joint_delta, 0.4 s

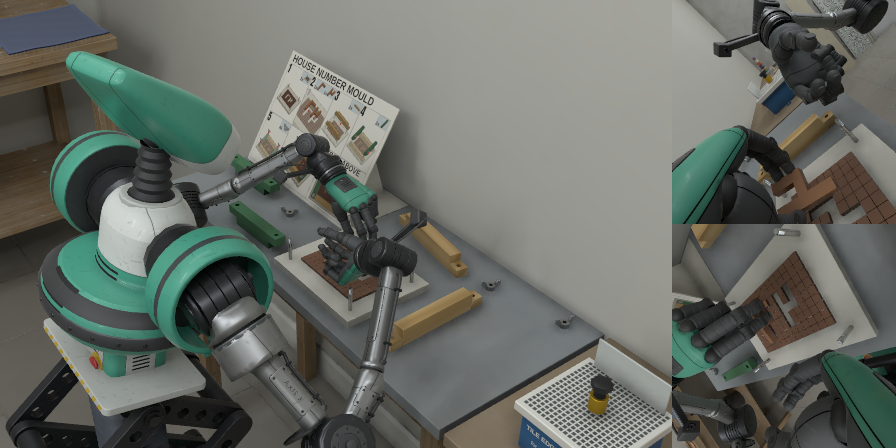R joints 25 46 -7 131 101 -79 118, 383 -61 168, -21 98 6, 31 13 -94, 24, tips 15 27 124, 24 66 126, 6 66 125, -10 41 66, -21 39 60. L joints 53 23 -33 103 83 -77 -43, 494 -26 100, 9 -35 -93, 3 94 -35, 35, tips 15 -20 124, 24 -70 126, 7 -70 125, -10 -43 56, -22 -42 51. Torso joints 182. Base. Camera -400 -1174 1089, 49 68 -55, 81 -59 0

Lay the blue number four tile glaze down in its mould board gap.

R500500500500500500500501t500500500i500500500m500500500r500500500l500500500 L569482398481384447570485t501487498i498507498m500506498r500500500l501501501 B500500500
